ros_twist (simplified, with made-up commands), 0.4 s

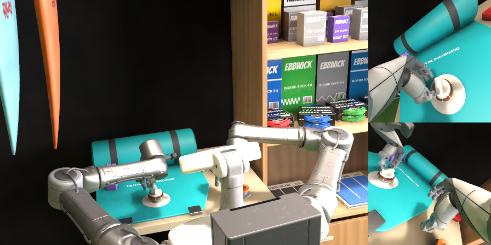R 627 -156 93, 30 6 -95, 94 17 31, 72, tips 11 7 134, 25 95 135, 6 95 135, -11 96 131. L 707 72 53, 1 0 -100, -99 -17 -1, 34, tips 15 -28 133, 26 -78 136, 7 -78 135, -11 -44 71. Base. Camera -758 349 863, 90 -27 -34, -31 -95 -7

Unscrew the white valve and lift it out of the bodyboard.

right_twist: {linear: {x: 0.001, y: -0.002, z: -0.001}, angular: {x: 0.00, y: 0.00, z: 0.00}}
right_gripper: {position: 0.072}
right_thumb: {thumb_x: 0.000, thumb_y: 0.000, thumb_z: 0.000}
right_index: {index_x: 0.000, index_y: 0.000, index_z: 0.000}
right_middle: {middle_x: 0.000, middle_y: 0.000, middle_z: 0.000}
right_ring: {ring_x: 0.000, ring_y: 0.000, ring_z: 0.000}
left_twist: {linear: {x: 0.049, y: -0.095, z: 0.000}, angular: {x: 0.00, y: 0.00, z: -0.13}}
left_gripper: {position: 0.041}
left_thumb: {thumb_x: -0.002, thumb_y: 0.012, thumb_z: 0.003}
left_index: {index_x: 0.000, index_y: 0.000, index_z: 0.000}
left_middle: {middle_x: 0.000, middle_y: 0.000, middle_z: 0.000}
left_ring: {ring_x: 0.000, ring_y: 0.000, ring_z: 0.000}
cmd_vel: {linear: {x: 0.000, y: 0.000}, angular: {z: 0.000}}
